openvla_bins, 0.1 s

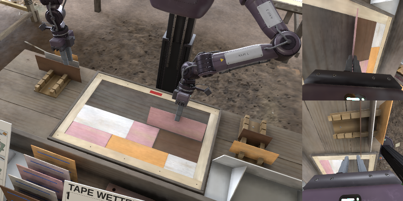R -364 -177 1264, 5 78 62, 32 -61 73, 24. L 111 73 1205, -23 91 33, -25 27 -93, 2. Base. Camera 979, 9 -68 -73

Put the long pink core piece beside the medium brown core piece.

128 128 128 128 128 128 56 128 128 128 128 128 128 0 128 128 128
